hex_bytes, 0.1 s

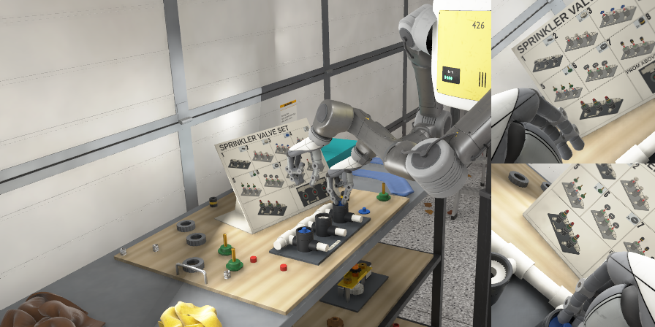R 247 652 1616, 0 100 0, -86 0 51, 4, tips 17 39 135, 26 60 136, 7 57 135, -11 46 61. L 133 541 1504, 0 100 0, 75 0 -66, 29, tips 15 -28 134, 26 -73 135, 6 -73 135, -11 -43 71. Base. Camera 741, -2 30 95, 100 7 0

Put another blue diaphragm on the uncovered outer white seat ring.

800800800800800800F3880080080080080080080080D7FF800800800800800800800800800B97800800800800800800800800800800800800800800800
